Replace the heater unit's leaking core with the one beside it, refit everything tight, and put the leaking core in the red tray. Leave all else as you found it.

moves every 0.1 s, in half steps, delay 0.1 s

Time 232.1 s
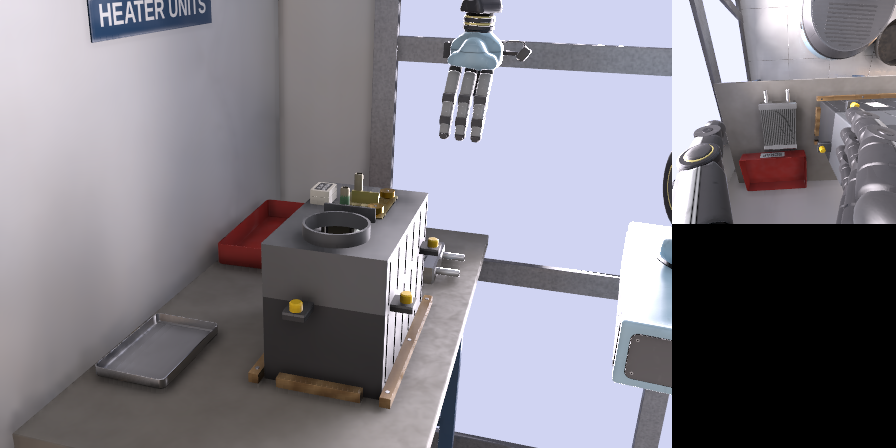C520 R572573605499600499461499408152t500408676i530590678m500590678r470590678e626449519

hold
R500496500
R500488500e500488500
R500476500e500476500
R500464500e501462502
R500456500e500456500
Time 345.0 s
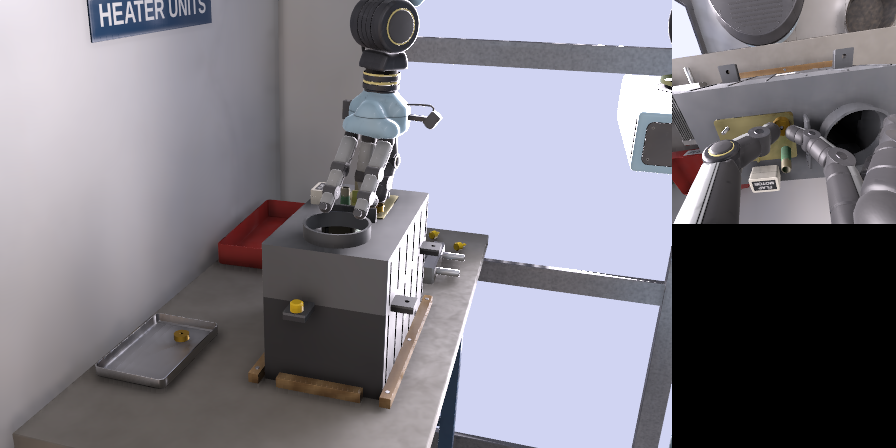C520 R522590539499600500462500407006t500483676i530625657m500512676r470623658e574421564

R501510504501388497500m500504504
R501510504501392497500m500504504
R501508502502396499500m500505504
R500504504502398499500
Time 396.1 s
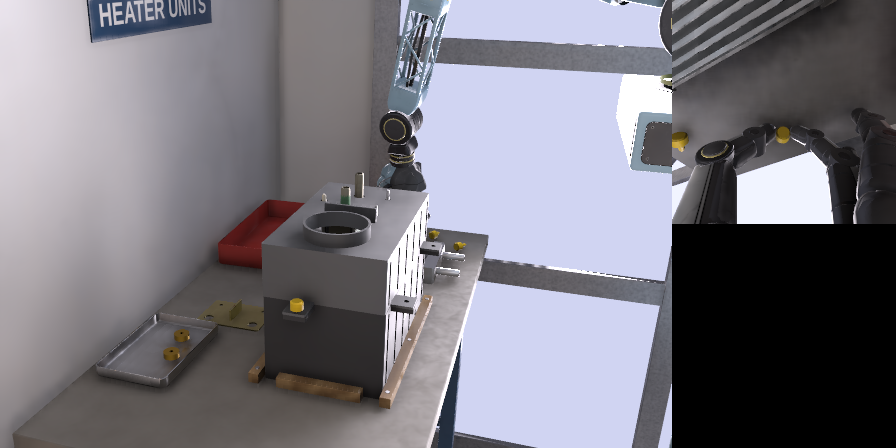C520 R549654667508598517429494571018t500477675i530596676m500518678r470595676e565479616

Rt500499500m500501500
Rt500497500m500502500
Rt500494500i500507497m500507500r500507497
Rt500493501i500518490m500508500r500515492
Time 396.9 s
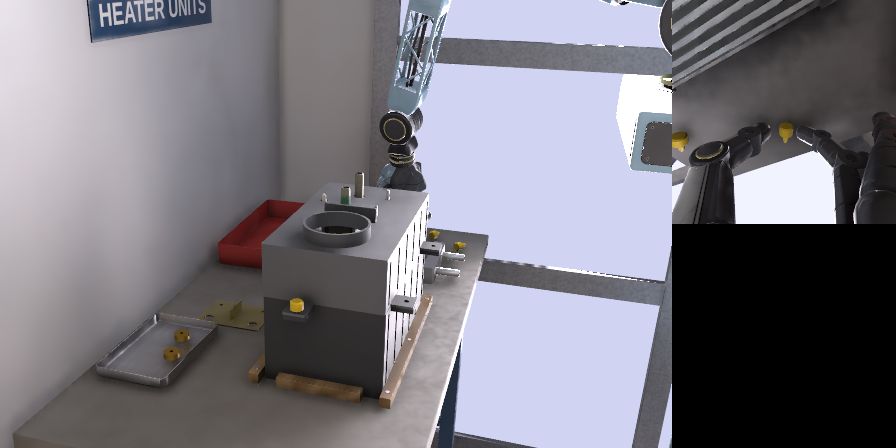C520 R549654667508598517429494571034t500470676i530618662m500527678r470615664e565479616

R500488500i500505496r500507495
R500472500r500504497
R500446500r500502498
R501424497
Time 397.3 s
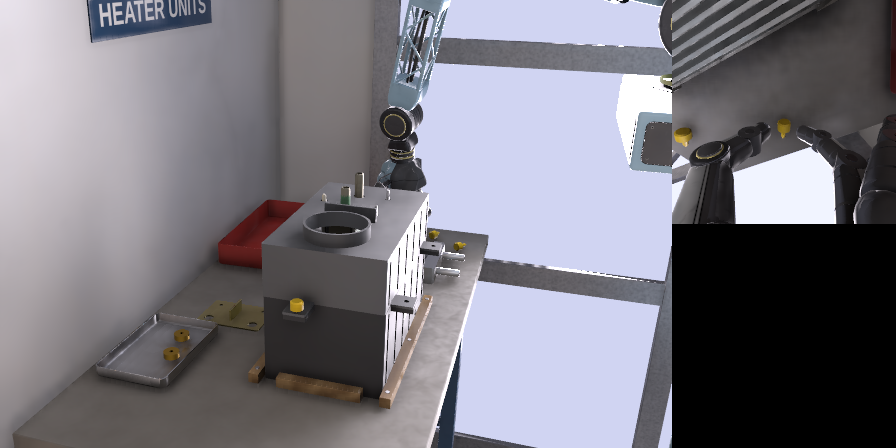C520 R549650667508598517429494571034t500470676i530625657m500527678r470624657e565477616

R501402491500494500500r500501499
R501390480498484501500r500504496
R499386466498472501500
R500392451498460501500r500503497
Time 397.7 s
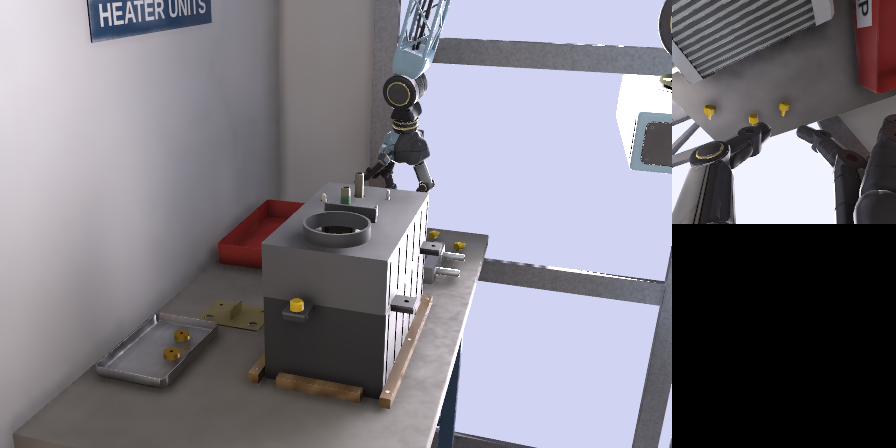C520 R549630665506598517424493565034t500470676i530625657m500528678r470622659e571461611

R499402434497446499500r500504497e561400469
R499412421496434500500e570408475
R501424411496422500500r500502498e574418479
R500436401494414500500e575428483
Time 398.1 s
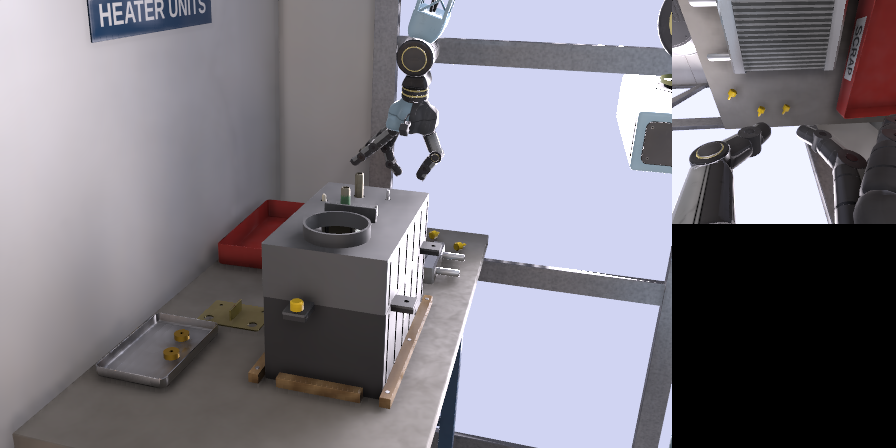C520 R549611651499598517405493531034t500470676i530625657m500528678r470625657e582440604

R500448392494410500500e577442493
R500458390493406498500e579456503
R499468389495402498500e577470515
R498476387493402498500e572482525
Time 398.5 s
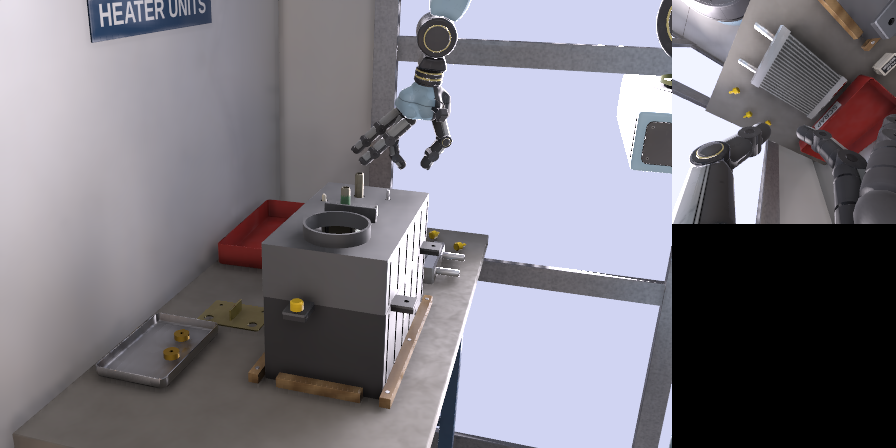C520 R549600630490599511406494468034t500470676i530625657m500528678r470625657e596427601

R496480386492402497500e567494534
R493482384491404495500e559506539
R487482385493406492500e545516542
R481482383492410490500
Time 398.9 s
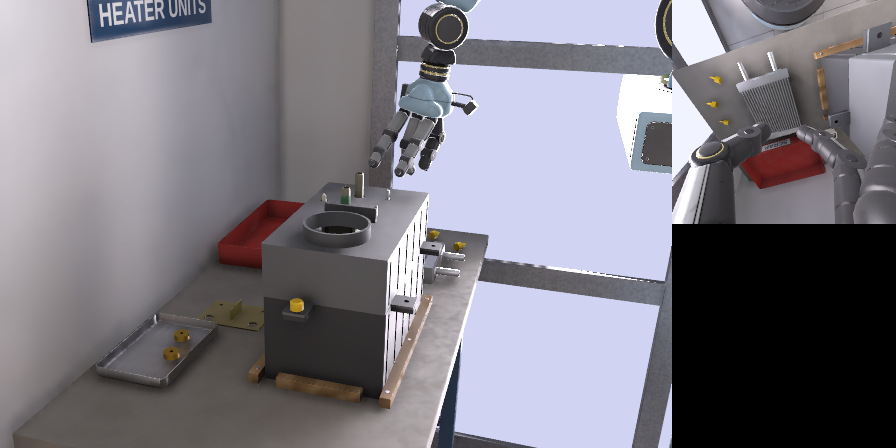C520 R548596606489599500447494416034t500470676i530625657m500528678r470625657e607424604

R475482383493414488500
R471482383493418483500
R464482381496424480500
R458482383500430478500e427534495
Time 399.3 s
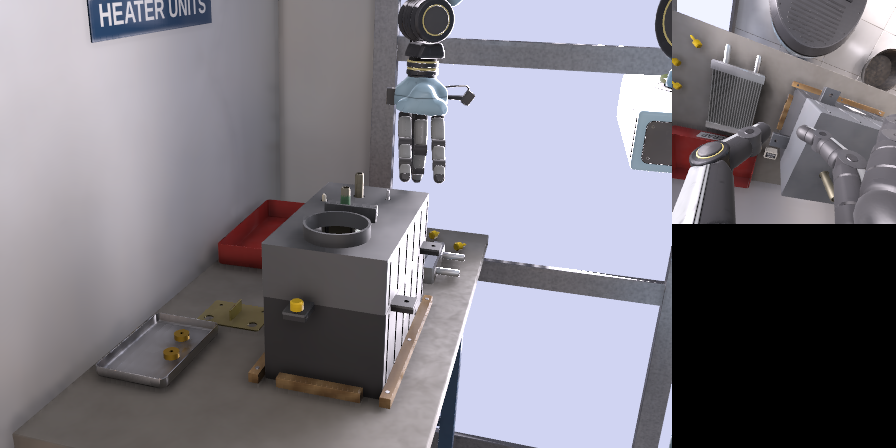C520 R544591583501600493503493400034t500470676i530625657m500528678r470625657e608428609

R454482385502436478500
R453482387506442476500
R452482394508450477500e395540464
R451484403511456478500e398542459
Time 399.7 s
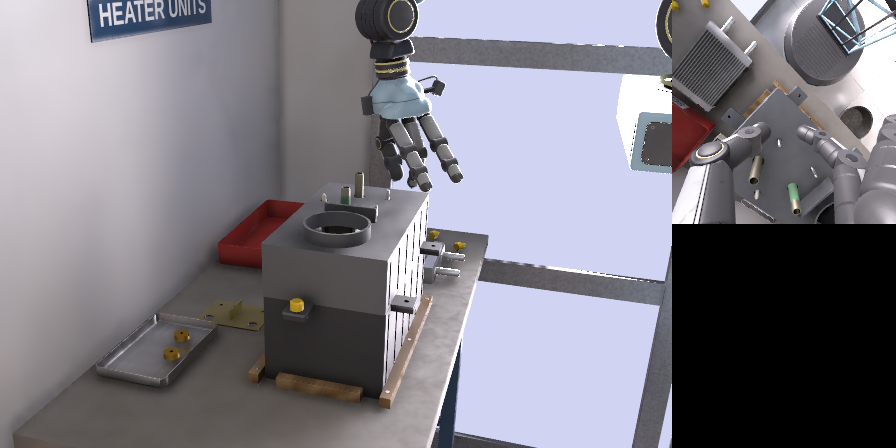C520 R535588561518598500545492411034t500470676i530625657m500528678r470625657e591434604

R455486413513462480500e400540447
R454486415514468481500
R452486416517472483500
R451486420519474482500
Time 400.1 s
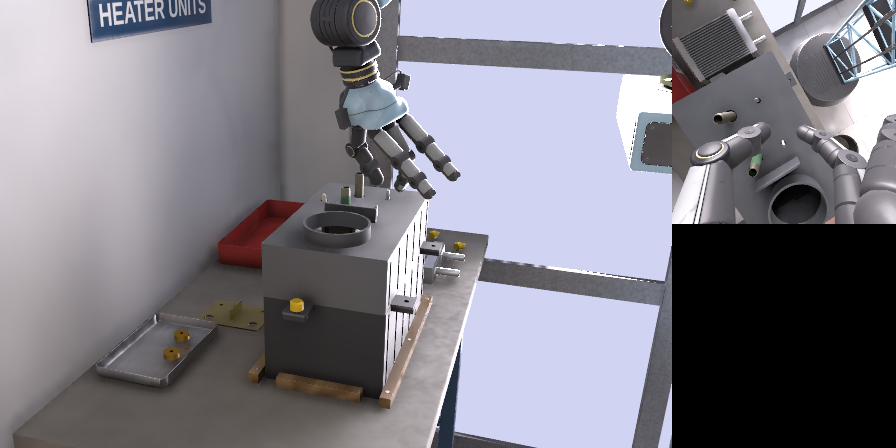C520 R526584543530594515565491425034t500470676i530625657m500528678r470625657e570442594

R450488423520478481500
R448488422520480481500e413546405
R446490423521480483500e418550401
R447494426524482484500e424552395
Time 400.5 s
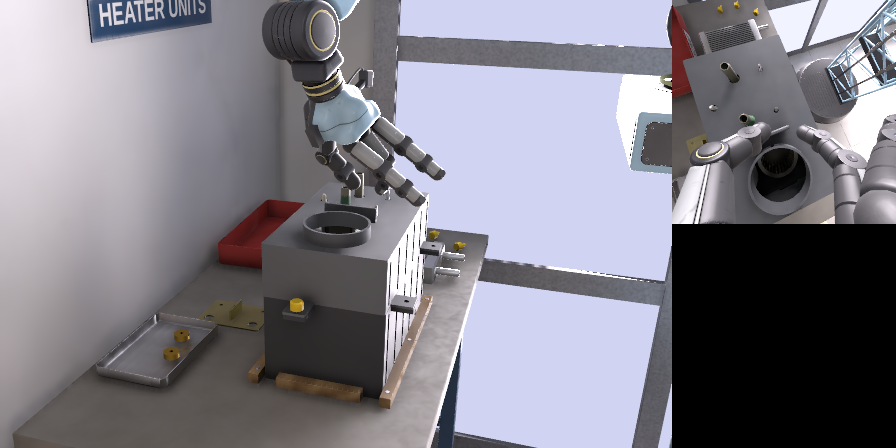C520 R516581528538587532575491435034t500470676i530625657m500528678r470625657e552449575

R448496424525482486500e430556388
R448502422525482486500
R448506422526480485500
R445514421527480487500
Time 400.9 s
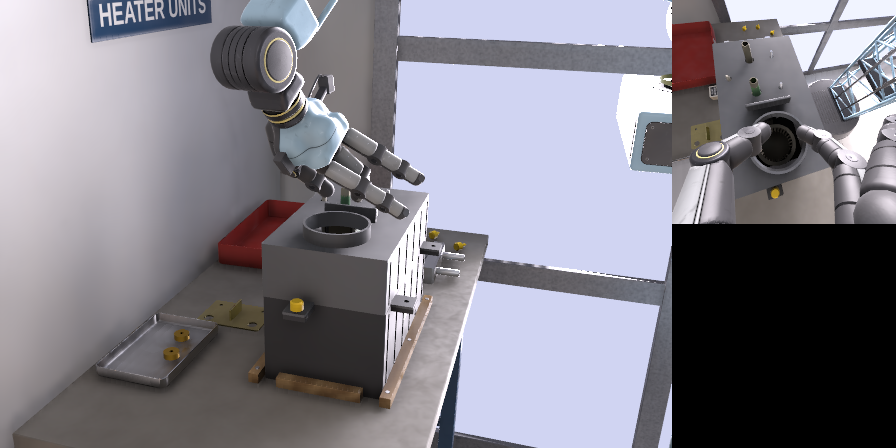C520 R505581513542575550582492444034t500470676i530625657m500528678r470625657e538461554

R444524419527480487500
R445536421528480489500e460600365
R449558426529480491500e469614368
R456580433527482492500e480622368
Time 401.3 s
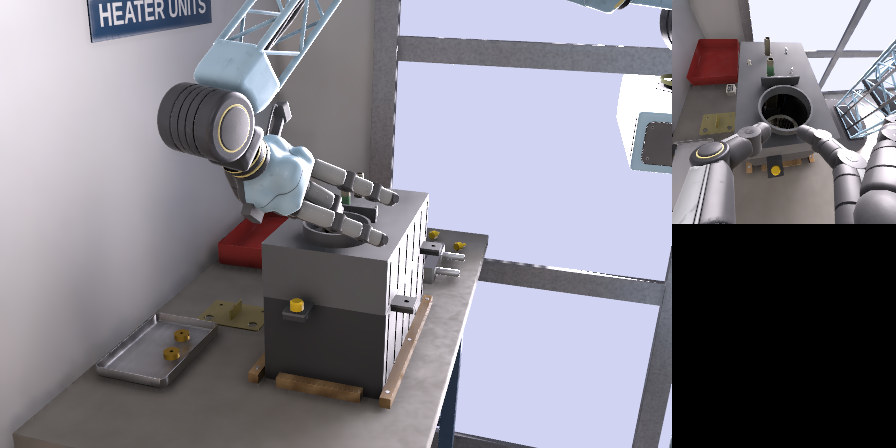C520 R494586498541560569588493454034t500470676i530625657m500528678r470625657e528478527

R468596452519486494500e496598370
R478596472512490497500e507572383
R489576487e513540413
R495552498501496502500e511520446
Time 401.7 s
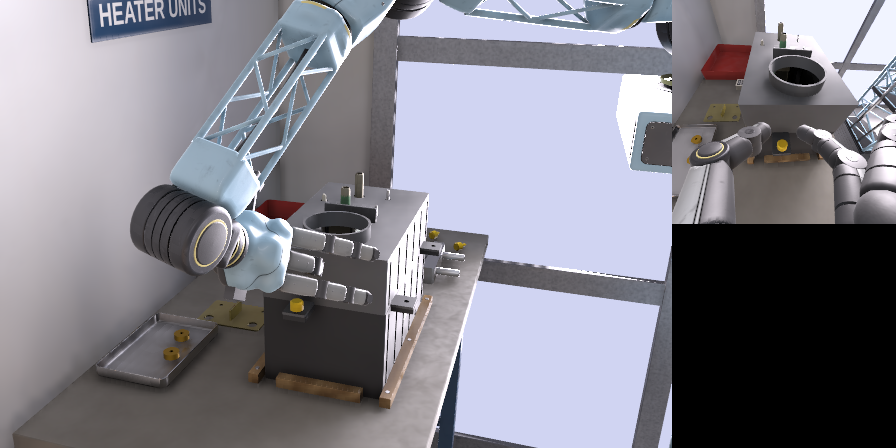C520 R488604489538549578591494460034t500470676i530625657m500528678r470625657e526498501

R497524503e506502478
Re501498497
hold
hold
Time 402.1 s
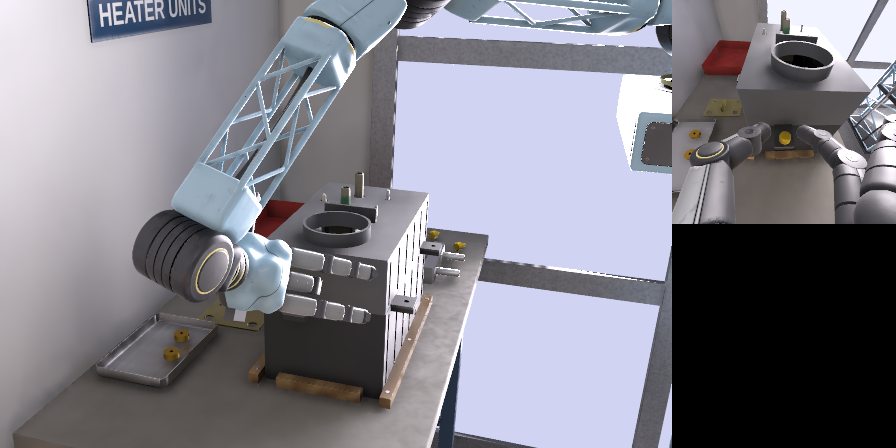C520 R487609489537549579592494461034t500470676i530625657m500528678r470625657e527501494

R501502502
R507508506
R511518511
R514534514
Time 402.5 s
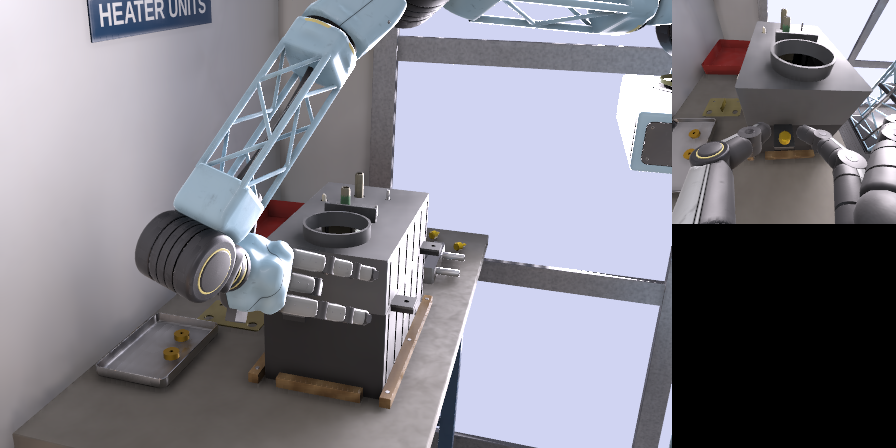C520 R488610489536550579592495461034t500470676i530625657m500528678r470625657e527501495

R514544514
R510544509
R504532505
R501518502
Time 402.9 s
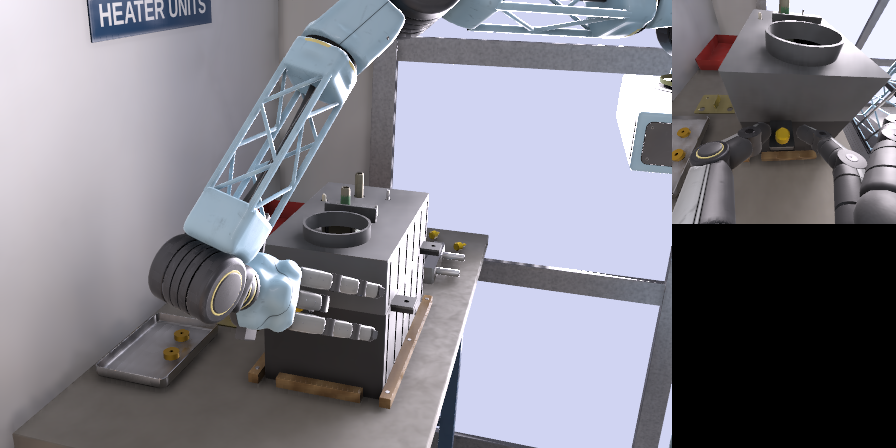C520 R490618491537550579592494461034t500470676i530625657m500528678r470625657e527505495

hold
hold
hold
Rm500496500
Rm500494500
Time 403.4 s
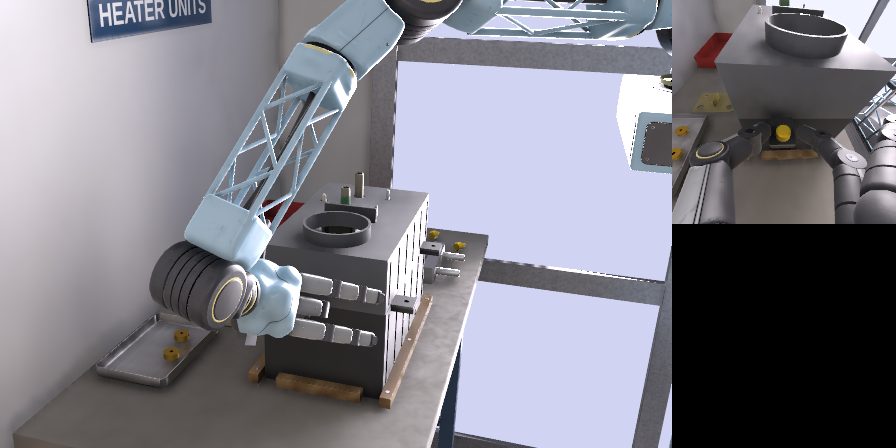C520 R490619492537550579592495461034t500470676i530625657m500527678r470625657e527507495

hold
Rm500494500
Rm500494500
Rt500501500m500498499
Rt500511497i500498502m500484494r500496504
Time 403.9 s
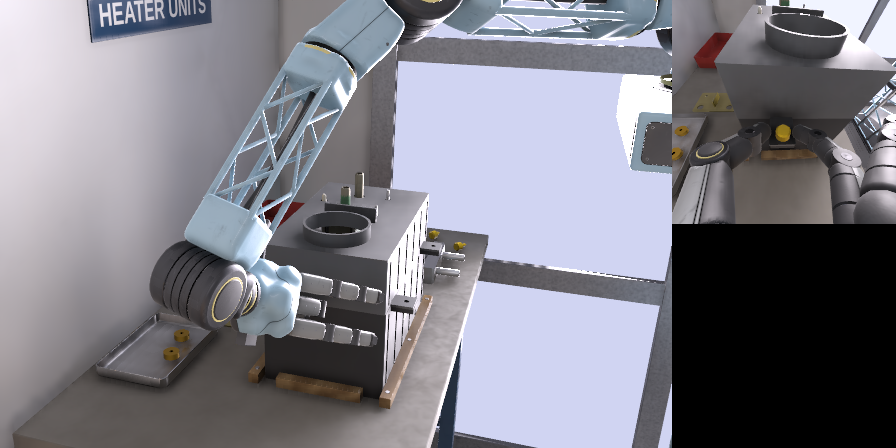C520 R490619492537550579592495461028t500470676i530625657m500521679r470625657e527507495

Rt500517494i500493506m500476489r500493506
Ri500491508m500477490r500493506
Rt500516494i500491507m500474487r500492506
R499500498t500517493i500491506m500470484r500492506
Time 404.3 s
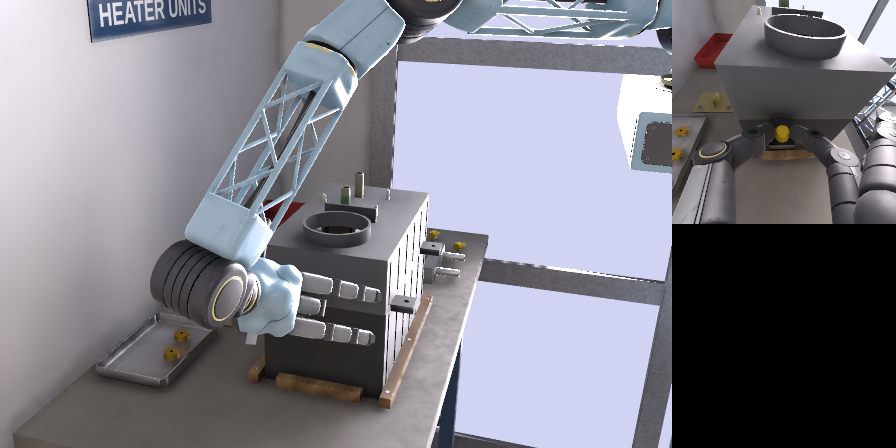C520 R490619492537550579592495461016t500477674i530618663m500517677r470618662e527506495

R498496494t500520492i500494505m500466481r500492506
R497480493500498500500t500522491i500498501m500462477r500492505
R497454493t500524489m500457473r500492505
R498446494t500524488i500498501m500456471r500492505
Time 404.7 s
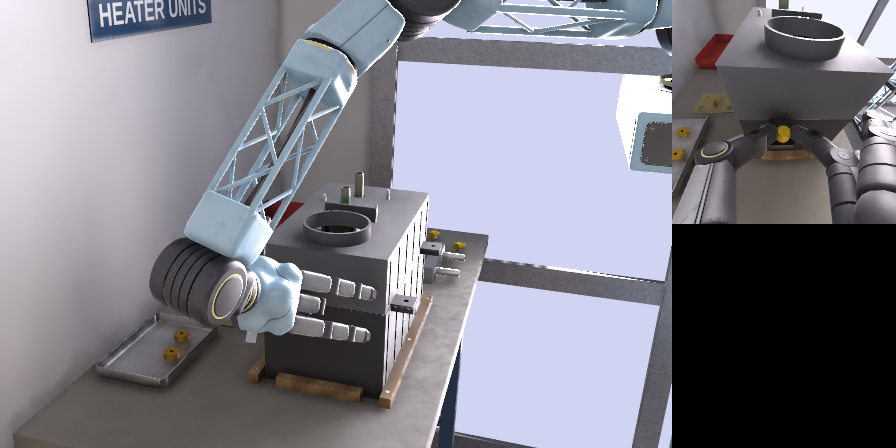C520 R490617491536550579592495461013t500480673i530608670m500516677r470608670e527506495

R501468497t500527487i500495503m500454471r500492504
Rt500523491i500493504m500460477r500493504
Rt500517494i500492505m500467483r500492504
Rt500512496i500493504m500474488r500492504
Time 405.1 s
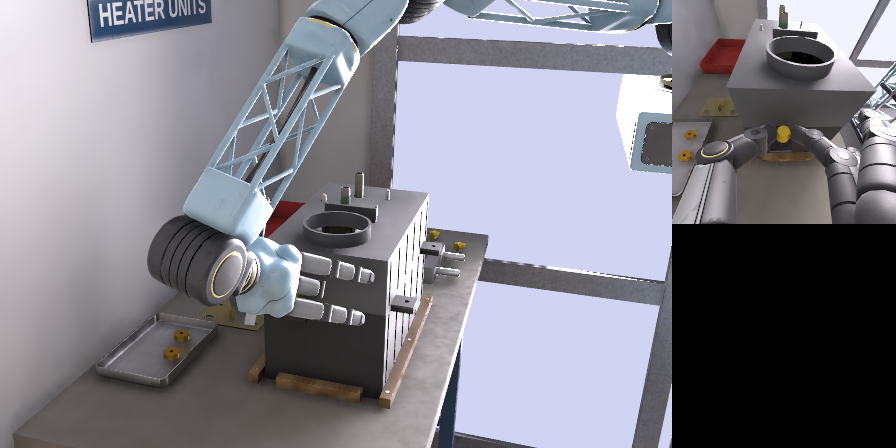C520 R490611490536550579592495461013t500480673i530603673m500516677r470599675e527500495

R501496502t500508498i500496502m500481492r500496502
R500484500t500506499i500501499m500484494
R498466501500502500500t500505499i500502499m500487495r500500499
R496434506498506501500t500505499i500500499m500489496r500501499
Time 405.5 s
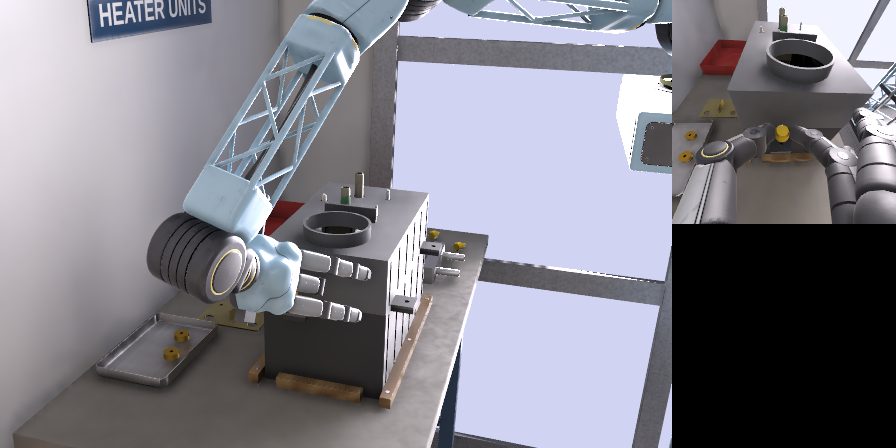C520 R490609490536550579592495461015t500477675i530599675m500515677r470594677e527499495

R494408517494514502500t500505499i500499500m500491497r500500499e509422522
R487394537488532507500t500505498e507410551
R478398558482550509500t500506498i500497501m500490496
R470422581478568515500t500507497m500489495r500501500
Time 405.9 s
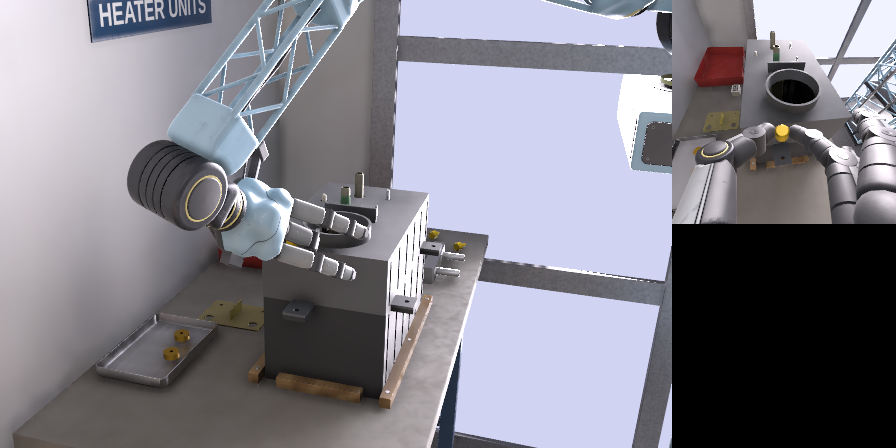C520 R488591495545555570586496449015t500477675i530598675m500515677r470594676e529485500

R467448595475580518500t500508497i500497501m500487494e498452630
R467474601477586524500t500509497m500485494e506454624
R468492603481586527500
R470506602485588532500t500510497m500484494
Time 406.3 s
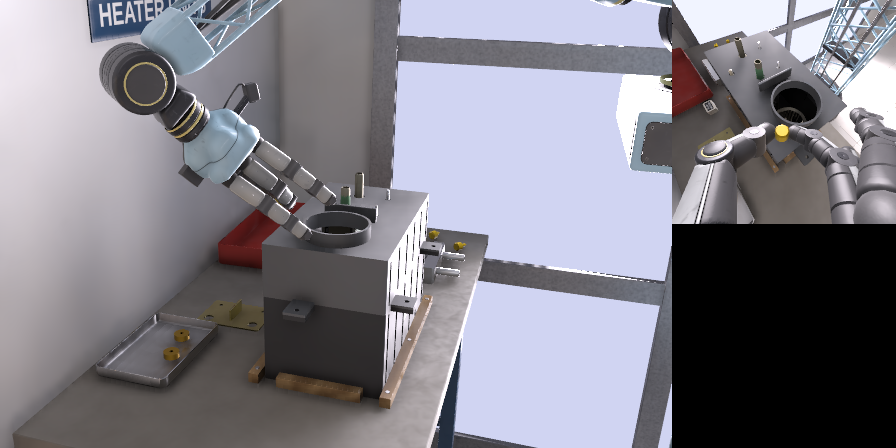C520 R482582512564571530548495412015t500477675i530594676m500515677r470595676e529474524

R471516606489590537500m500485494
R474524607494592539500
R474530603498594539500
R475536600505594539500
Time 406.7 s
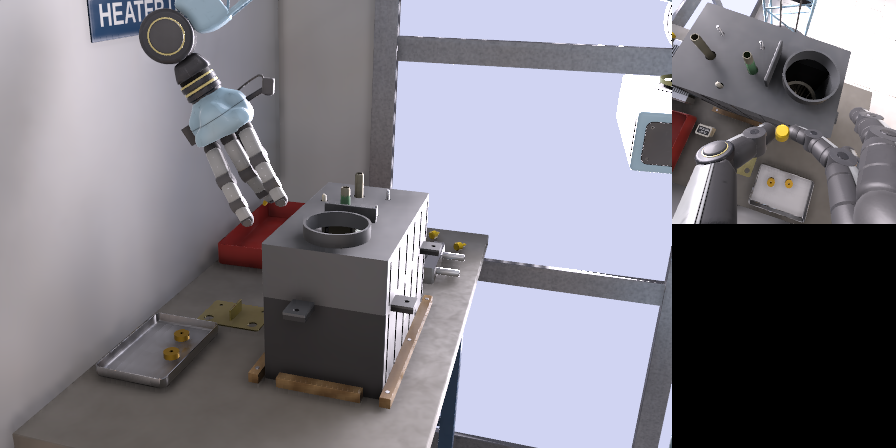C520 R476586531550586490489494401015t500477675i530594676m500515677r470595676e535464550

R475542600512592536500
R476546598518592534500
R475552594523592532500
R474560592528592528500
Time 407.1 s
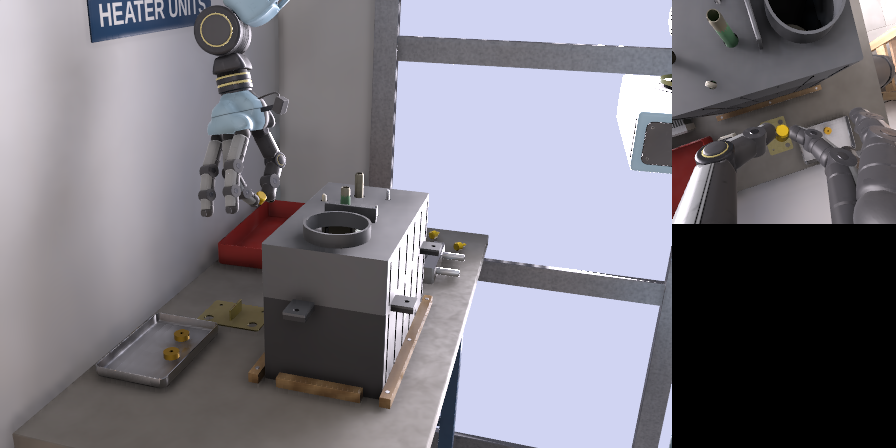C520 R470595550517596477433494426015t500477675i530594676m500515677r470595676e545454565

R474568588530590522500
R472576582533586517500
R474584575532580511500e450542406
R475592566531572507500
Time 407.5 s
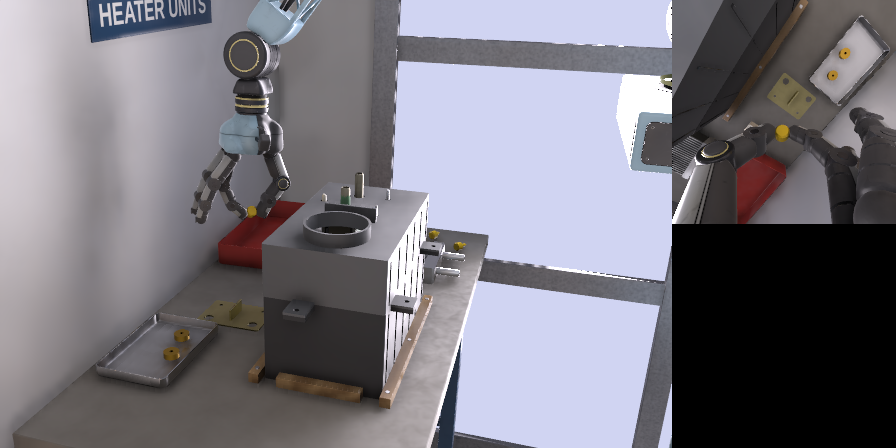C520 R465609568496600494403494478015t500477675i530594676m500515677r470595676e544452559

R476600559529564503500
R479606549524552501500
R483612539519542499500
R490614528514528499500
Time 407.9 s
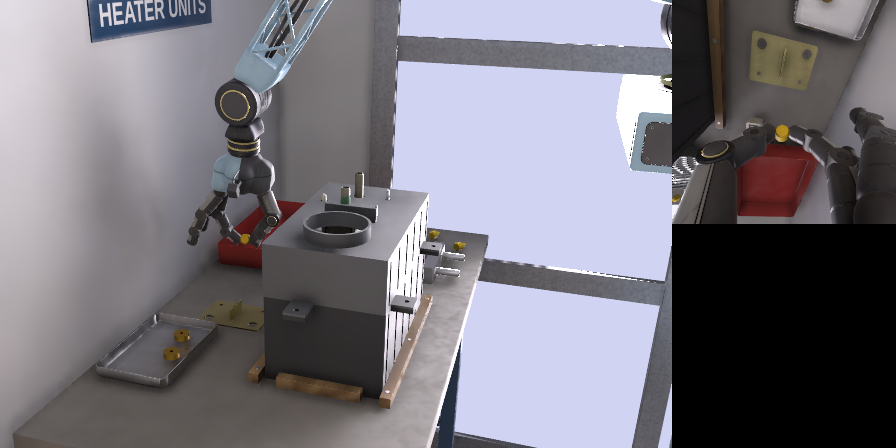C520 R460629580497599512402495519015t500477675i530594676m500515677r470595676e532469542

R494610517511518500500
R497590508
R499568503
R500550500
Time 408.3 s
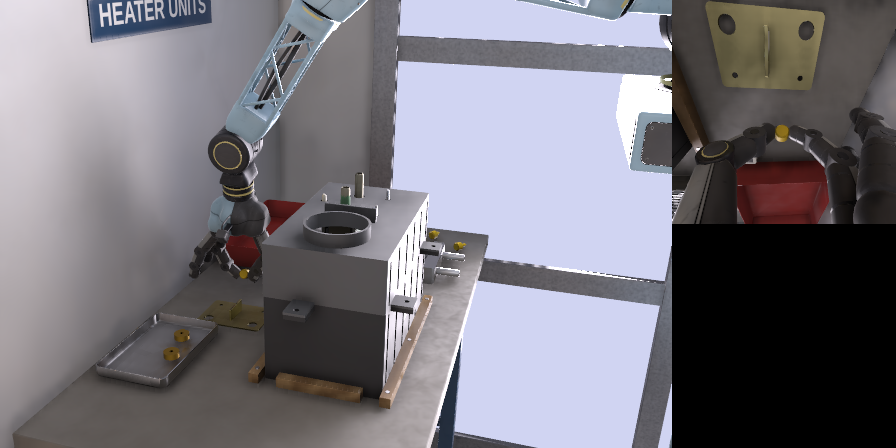C520 R459649583500598518405494530015t500477675i530594676m500515677r470595676e525489537

R502540499m500487495
R500524500t500506498m500492498r500499500
R500510500500500500500t500504499m500496499r500500499
Rt500502499i500501500m500493497
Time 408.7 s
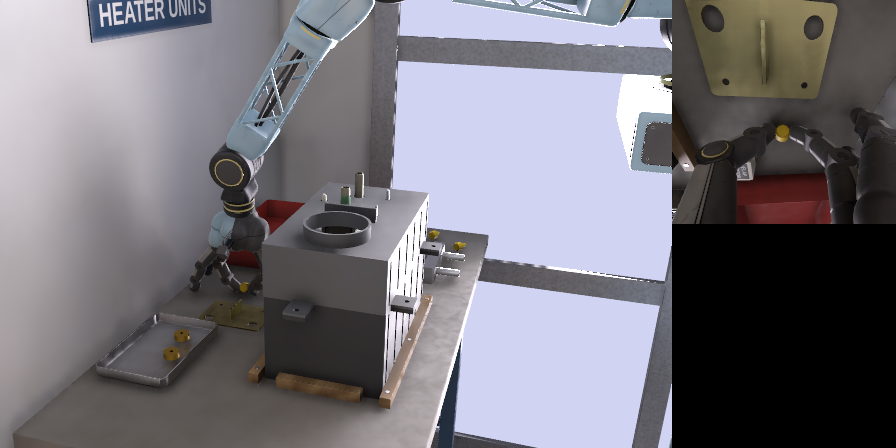C520 R459655583500598518405494529015t500478675i530594676m500516678r470594677e524496537

Rm500490496r500502499
Rt500504499m500488495r500501500
Rt500503499m500492497
Rt500501500m500499500r500499500
Rt500499500m500501500
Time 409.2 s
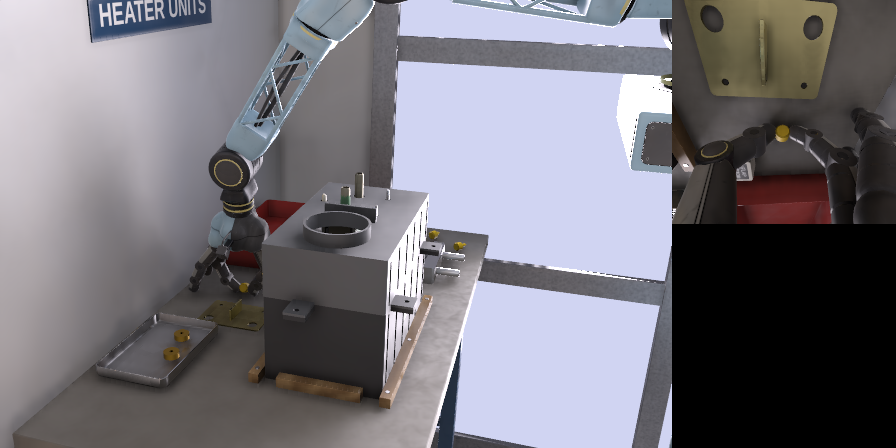C520 R459655583500598518405494529015t500478674i530596676m500516678r470595676e524496538

Rm500501500
Rt500498500
Rm500501500
Rt500494501i500503498m500504500r500504499
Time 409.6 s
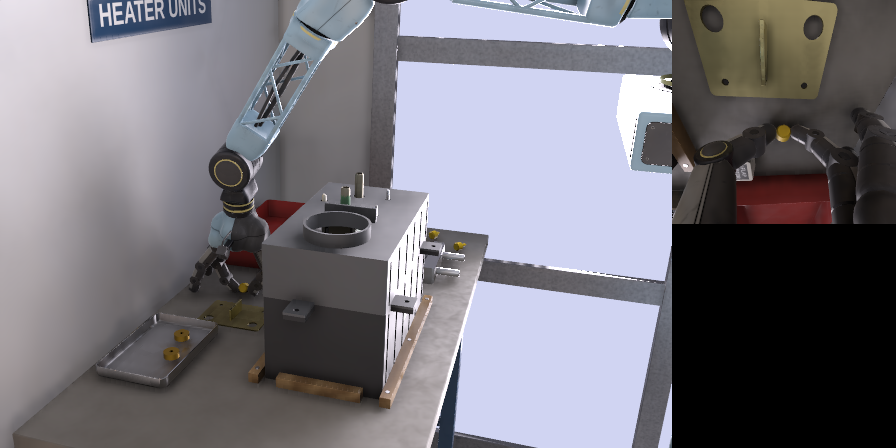C520 R459655583500598518405494529018t500478674i530595676m500519678r470594676e524496538

Rt500493501m500505499
Rt500492502
Rt500492502m500502500
R502500499t500493502i500501500
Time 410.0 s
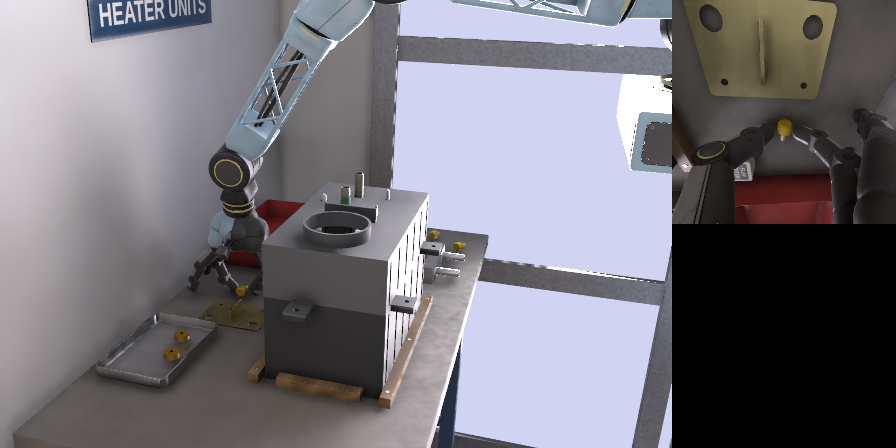C520 R459655583500598518405494529025t500475674i530598675m500523678r470598674e524496538

R503486501t500493502
R503472501m500499500
R500462500t500499500i500507496m500501500r500507496
R500466500t500502500i500516490m500502500r500516490
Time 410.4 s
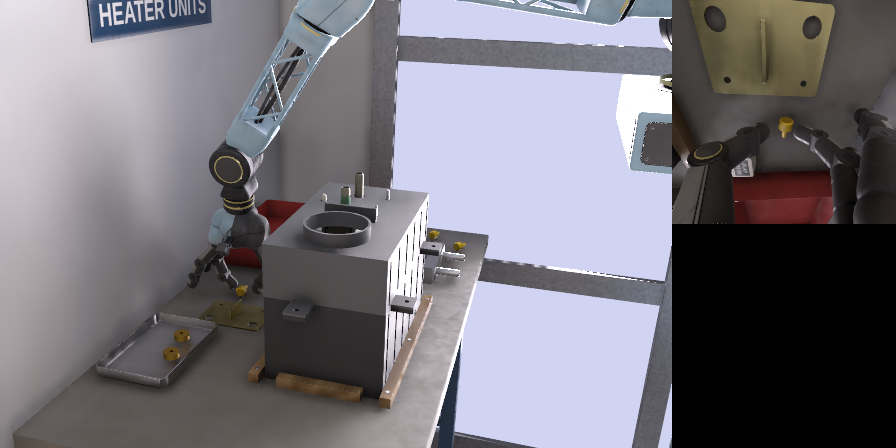C520 R459652583500598518405494529032t500468676i530599674m500524678r470598674e524494537

R500480500t500503500i500516490r500519488
Rt500504500i500515489r500517488
Ri500511491r500511492
Ri500508494r500507495
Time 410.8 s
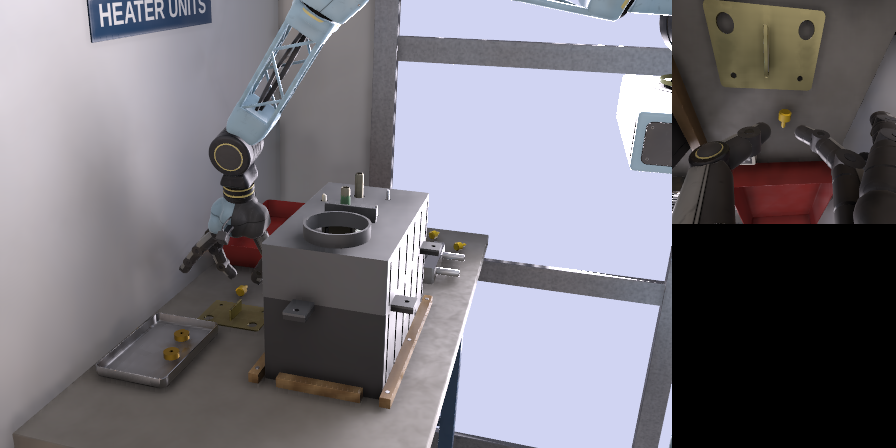C520 R459648583499598518405494529031t500471676i530616664m500525678r470617663e525490537

Ri500505496
Rt500495503i500499501m500505502r500499501
Rt500477507i500488509m500523505r500489509
Rt500458506i500483512m500543504r500478515
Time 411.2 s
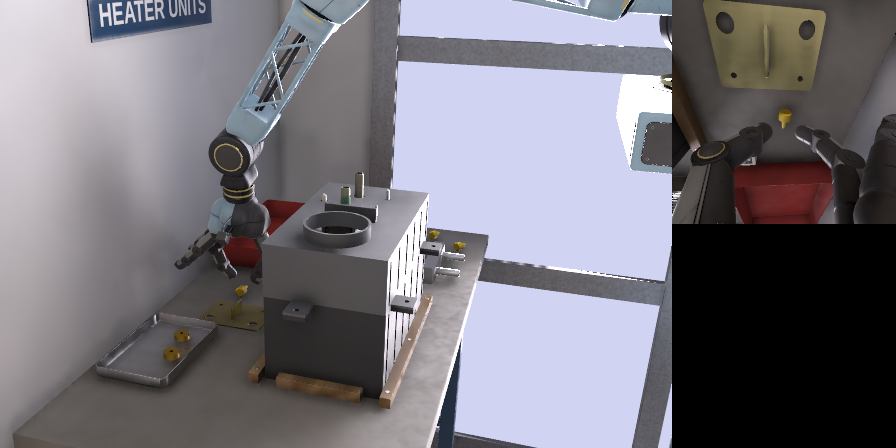C520 R459648583500598518405494529032t500471676i530622659m500526679r470624658e525490537

R500500500t500446499i500477513m500549499r500475516
Rt500458495m500542495r500477512
Ri500492503
Rt500486496i500495502m500512497
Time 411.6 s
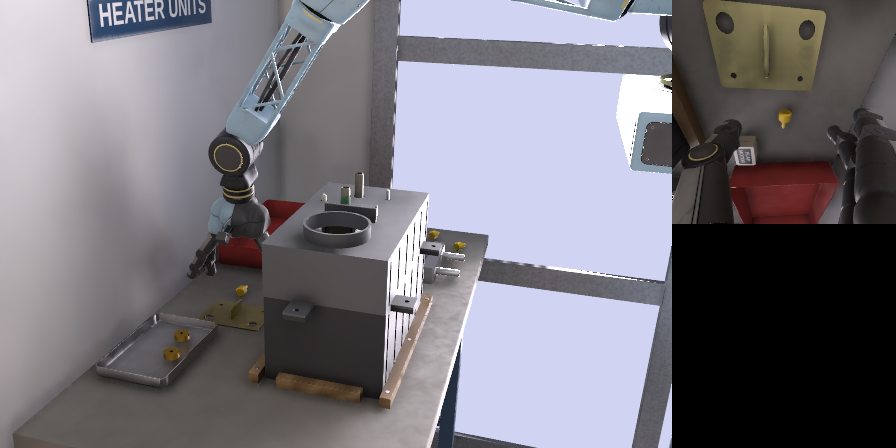C520 R459648583500598518405494529133t500422681i530596677m500578681r470598675e525490537

Rt500492497
Rt500496498i500496501m500501499r500498500
R500492500t500502498i500494500m500496499r500495500
R500480500t500506499i500492500m500493500r500492500
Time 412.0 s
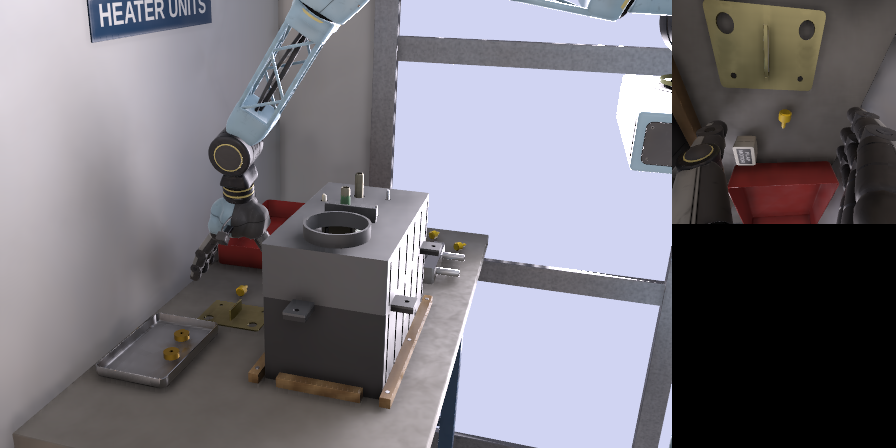C520 R459648583500598518405494529152t500409677i530591678m500590678r470590678e525490537

R500460500t500508500i500491500m500491500r500491500
R502442499t500510500i500490500m500490500r500490500
R501424497500498500500t500510500i500490500m500490500r500490500
R505416496t500508500i500490500m500490500r500490500
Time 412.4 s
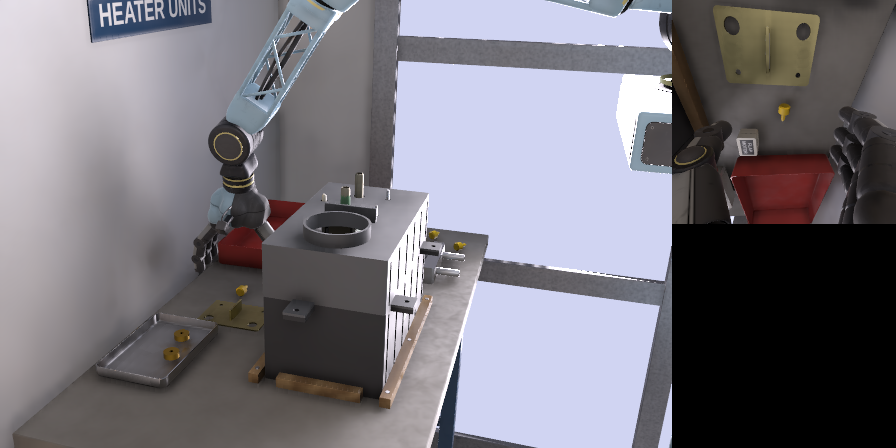C520 R459641583499598518405494529137t500418676i530579679m500579678r470579678e526484536

R506412493500496500500t500506500i500490500m500490500r500490500
R508410493499494498500t500506500i500489500m500489500r500489500
R512408491499492498500t500507500i500489500m500489500r500489500
R513408489497490499500t500508500i500490500m500489500r500489500
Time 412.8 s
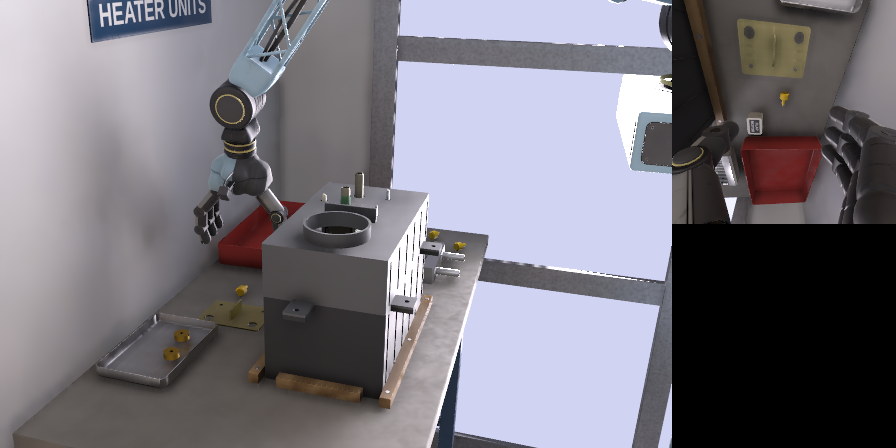C520 R460624582499598518404494526116t500427677i530566679m500566678r470566678e531469535

R519410484497486499500t500508500i500489500m500489500r500489500
R522412480497482499500t500509500i500489500m500489500r500489500
R528416474497478499500t500509500i500490500m500495500r500495500e546422491
R533420470497474497500t500510499i500496500m500495500r500495500
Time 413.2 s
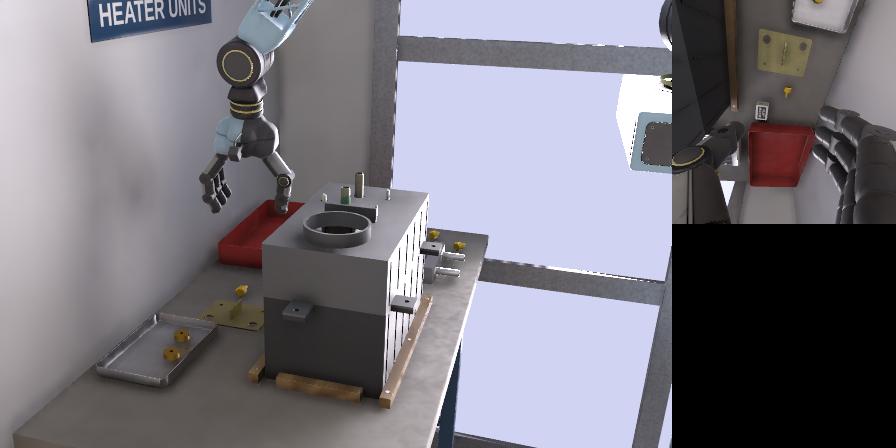C520 R464605578497599517402494517094t500435677i530553678m500552678r470553678e539453535

R539426463497470497500t500510499i500497500m500496500r500496500
R544432459496466495500t500510500
R552442452494462496500t500501500i500497500
R555452448494456496500t500501500i500500499
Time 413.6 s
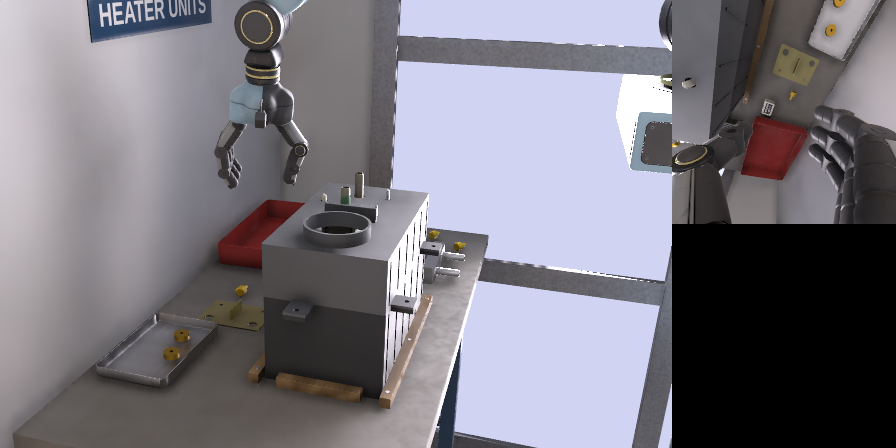C520 R471590571494599514400495496078t500446676i530548679m500547678r470548678e550437534

R560464444494452496500t500502500i500499500
R563474441495450493500t500502500i500499500m500499500r500499500
R566484437495448493500t500507500i500496500m500496500r500496500
R565492436495448493500t500502500i500500499m500500499r500499500
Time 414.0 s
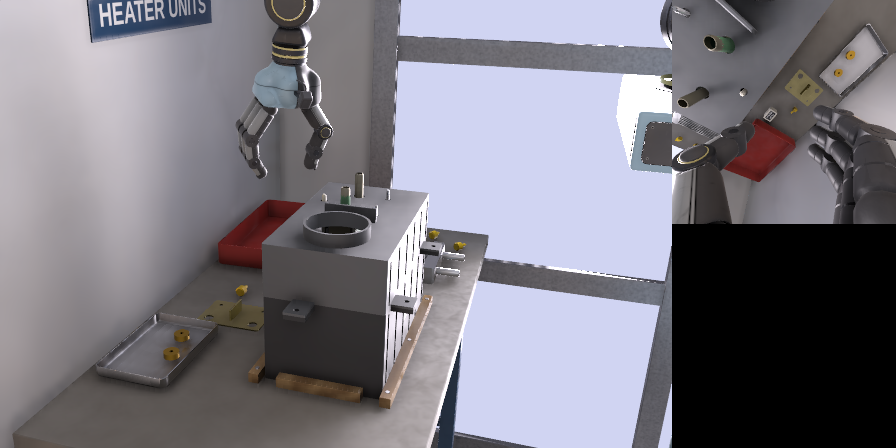C520 R483582560493599508407496464075t500448676i530546678m500547678r470547678e561425537

R565496436495448493500t500502500i500501500m500501500r500501500
R565498436494448491500m500502500
R565500436494448491500r500501500
R564502438497448493500
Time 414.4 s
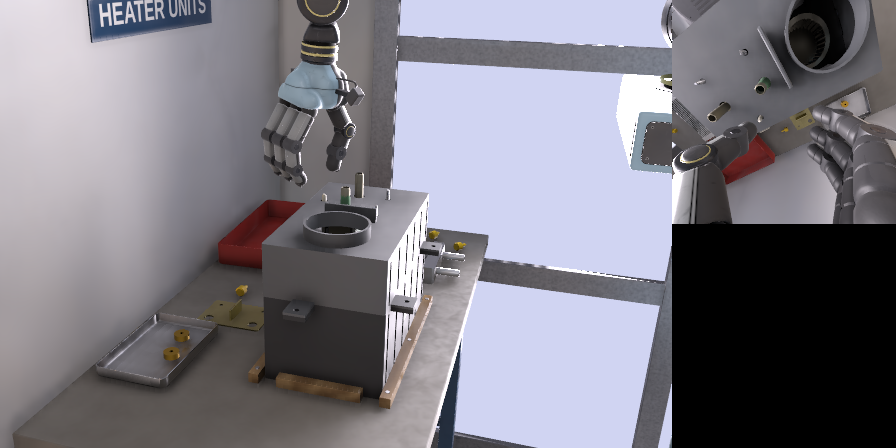C520 R496581546495600503426498433072t500451676i530546678m500546678r470546678e569419539

R559508442497452493500
R552510447497458493500
R538514461498470494500
R525516475499480496500
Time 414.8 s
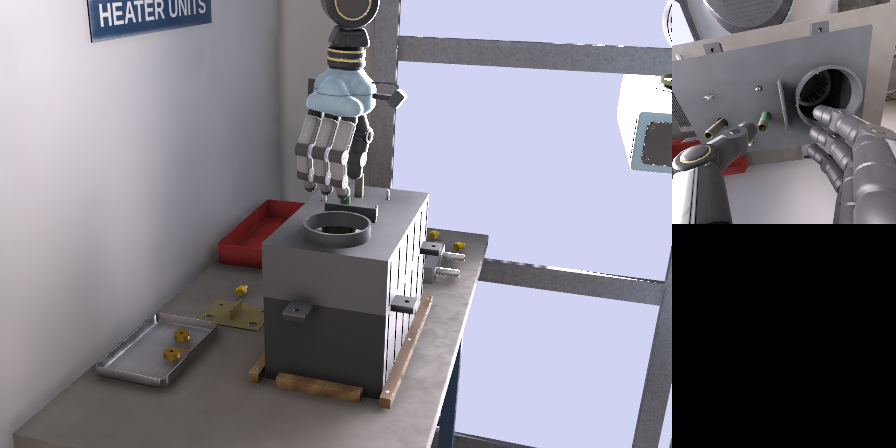C520 R508582534498600501453500412072t500451676i530547678m500546678r470546678e573416539

R515512488499490498500
R505506496
hold
hold
